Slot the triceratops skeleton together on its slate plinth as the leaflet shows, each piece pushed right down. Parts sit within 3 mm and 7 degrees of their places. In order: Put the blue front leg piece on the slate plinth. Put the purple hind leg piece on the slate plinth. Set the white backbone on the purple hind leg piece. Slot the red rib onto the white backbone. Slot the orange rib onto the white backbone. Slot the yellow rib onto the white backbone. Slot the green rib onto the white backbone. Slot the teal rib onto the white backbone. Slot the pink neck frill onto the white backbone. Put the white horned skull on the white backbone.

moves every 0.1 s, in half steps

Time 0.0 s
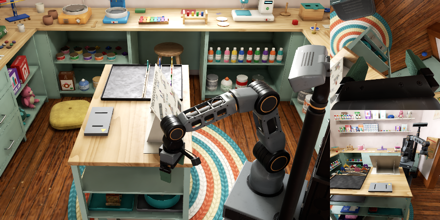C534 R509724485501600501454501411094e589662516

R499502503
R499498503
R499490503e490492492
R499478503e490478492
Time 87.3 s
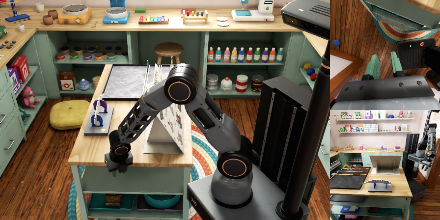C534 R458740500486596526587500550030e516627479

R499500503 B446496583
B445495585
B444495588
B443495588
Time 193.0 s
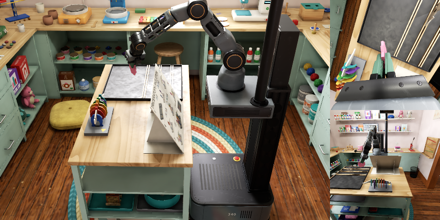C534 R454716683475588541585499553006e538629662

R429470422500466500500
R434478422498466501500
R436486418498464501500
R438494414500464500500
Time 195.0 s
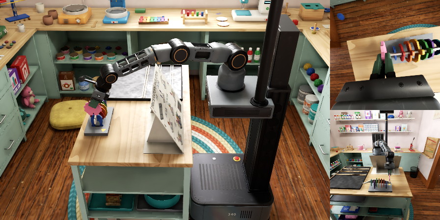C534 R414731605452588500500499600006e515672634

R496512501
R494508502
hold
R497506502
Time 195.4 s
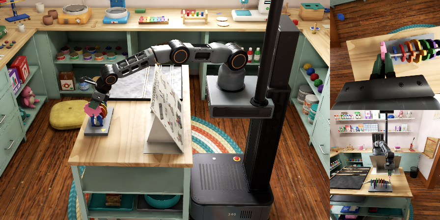C534 R413732605452588500500500600006e514673634

hold
hold
hold
R497504502
R498506501
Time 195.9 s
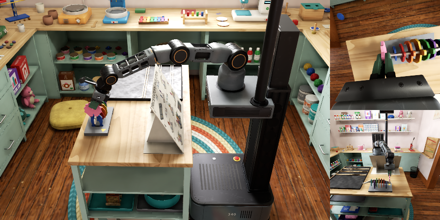C534 R414733605452588500500499600006e515673634

R499510503
R501512502499498498500
R501512502
hold
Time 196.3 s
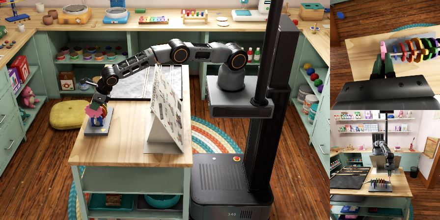C534 R414734605452588500499500600006e515672634

hold
R497504502
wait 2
R497504502
R496506501
R496510501500502500500
R497514502
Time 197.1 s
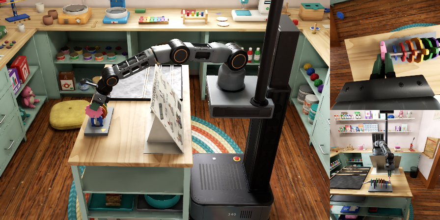C534 R414735605452588500500500600006e515673634

R497518502
R496520501
R496524501
R496526501
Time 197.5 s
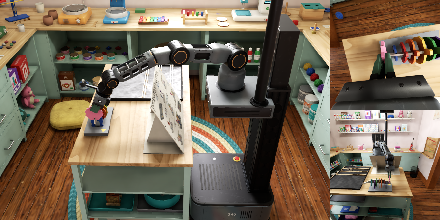C534 R414739605452588500500500600006e514674634

R497524502
R497520502
R497514502
hold
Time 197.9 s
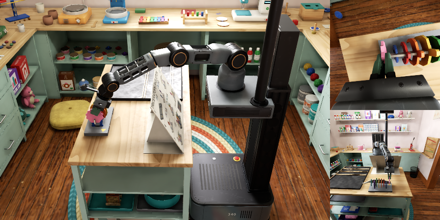C534 R415742605452588500500500600006e514676634

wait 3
R496506501
hold
R496506501
hold
hold
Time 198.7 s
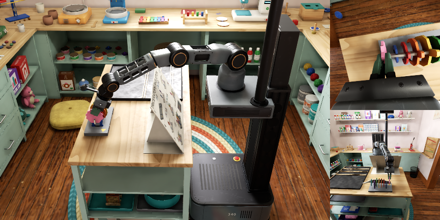C534 R414742605452588500500500600006e514677634

R496506501500500500510
R496506501500500500507
hold
hold
hold
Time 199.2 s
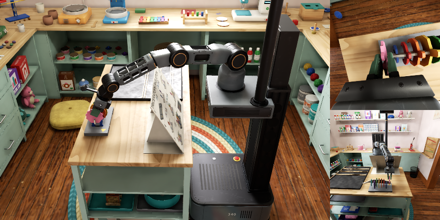C534 R414743605452588500500500600013e514677634

hold
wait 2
R497502502
hold
hold
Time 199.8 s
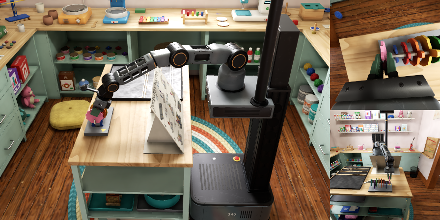C534 R414743605452588500500500600013e514677634

hold
R496498501
R496494501
R496486501
R497478502
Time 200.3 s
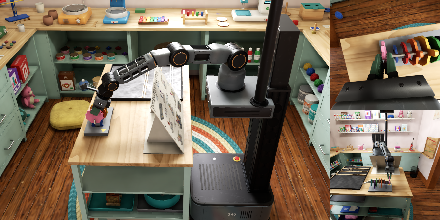C534 R414741605452588500500500600013e514676634

R498468504
R500462507
R503460515501504497500
R507460524499508496517
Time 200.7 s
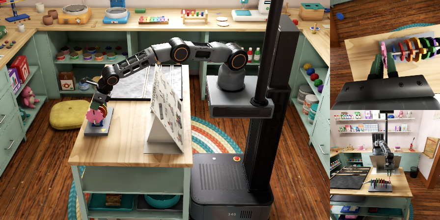C534 R415733606452588501501499600013e515670635

R513462537499512496500
R520468547499514496500
R526476560498518494500
R532486571500522493500
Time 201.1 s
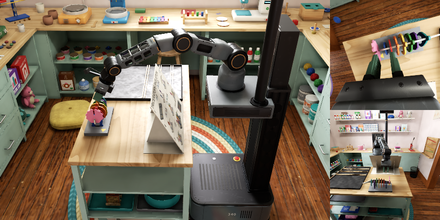C534 R420725615455589505511500599030e519658639

R540496582499524491500
R544506591498528489500
R547512596498530489500
R548516601498530489500
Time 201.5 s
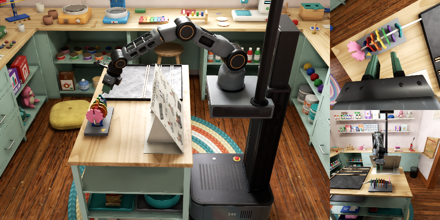C534 R429725634463592512531500595030e523647646

R550516601498532489500
R550516601496532491500
R549516600496532491500
R548518601495532489500
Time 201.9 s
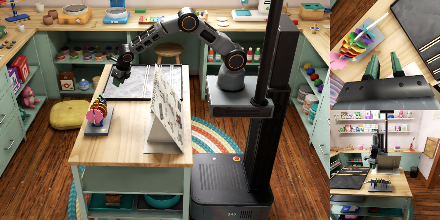C534 R441727655472594517552500586030e527640655

R548518601493532490500
R548516598494530492500
R551516599494530492500
R550516597494530492500
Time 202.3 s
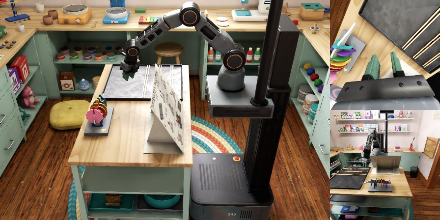C534 R451730673481596518568500573030e530637664

R548516598493532493500
R548516598493532493500
R548516598493530493500
R548516598491530494500
